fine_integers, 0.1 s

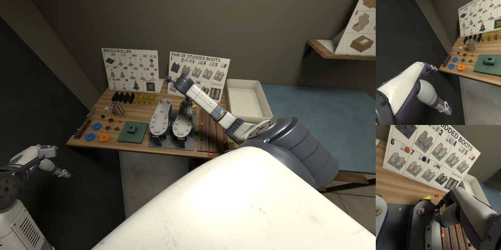R 531 -414 135, 4 4 -100, 32 -95 -2, 3, tips 15 34 124, 16 59 126, 6 45 62, -10 43 56, -22 42 51. L 496 198 253, 18 -9 -98, -98 -8 -18, 96, tips 15 12 123, 21 -106 124, 4 -106 125, -13 -107 122, -28 -104 102. Base. Head -40 54. Camera 105 -46 672, 45 -37 -81, -64 -77 0
53053,-41374,13496,-30691,-5031,-749,347,1503,3366,12414,1561,5919,12569,637,4508,6216,-1026,4276,5608,-2205,4177,5104,49589,19786,25326,-22511,20849,-3067,9600,1510,1202,12308,2107,-10567,12423,400,-10620,12530,-1251,-10689,12154,-2811,-10438,10222,0,0,0,-6895,9479

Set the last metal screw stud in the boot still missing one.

53082,-41158,13195,-30962,-2598,-503,0,1784,4512,12093,1723,4846,12242,633,4518,6223,-1060,4224,5604,-2165,4178,5091,49668,19750,25294,-22516,20860,-3072,9600,1510,1202,12308,2107,-10566,12423,400,-10619,12530,-1251,-10691,12154,-2811,-10437,10222,-3,4,0,-6888,9479
